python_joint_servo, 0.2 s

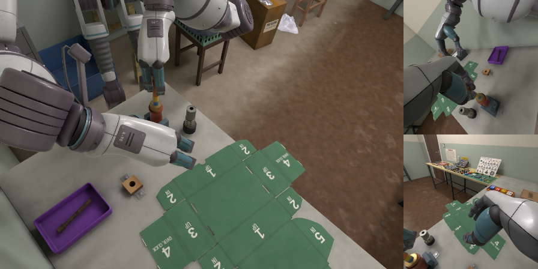R joints 59 25 -16 90 72 -88 -2, 750 -135 1039, -27 40 -88, 78 63 5, 50, tips 21 23 153, 30 93 155, 6 93 155. L joints 54 17 -49 128 19 -101 39, 555 -79 1005, 5 -2 -100, -92 39 -5, 3, tips 21 -45 153, 29 -66 154, 5 -70 154. Torso joints 511. Base. Camera 999 -250 1491, -44 35 -83, 49 86 11
right.servo_j([1.024, 0.442, -0.283, 1.576, 1.250, -1.545, -0.036])
right.gripper.move(0.050)
right.move_thumb(0.021, 0.023, 0.153)
right.move_index(0.030, 0.093, 0.155)
right.move_middle(0.006, 0.093, 0.155)
left.servo_j([0.949, 0.302, -0.853, 2.235, 0.336, -1.771, 0.685])
left.gripper.move(0.003)
left.move_thumb(0.021, -0.045, 0.153)
left.move_index(0.029, -0.066, 0.154)
left.move_middle(0.005, -0.070, 0.154)
torso.move(0.511)
base.move(0.000, 0.000, 0.000)

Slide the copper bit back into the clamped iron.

right.move_index(0.030, 0.094, 0.154)
left.servo_j([0.949, 0.303, -0.854, 2.235, 0.335, -1.771, 0.685])
left.gripper.move(0.000)
left.move_thumb(0.020, -0.055, 0.150)
left.move_index(0.029, -0.062, 0.153)
left.move_middle(0.006, -0.063, 0.151)
